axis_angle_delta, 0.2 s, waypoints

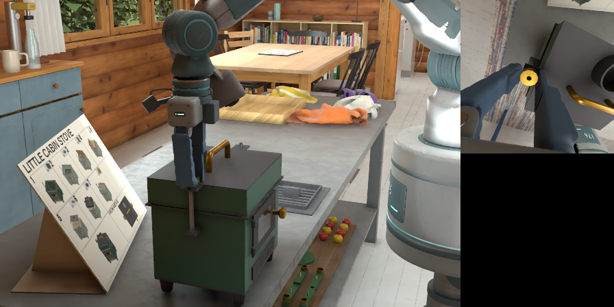R 598 326 257, 0 0 -100, -21 -98 0, 28. Base. Camera 479 1291 590, 5 -96 -29, -100 -5 0

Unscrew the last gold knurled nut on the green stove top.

position: 0.0 0.0 0.0; rotation: -0.07 -1.00 0.05 0.4; gripper: 4.4
base: 0.0 0.0 0.0
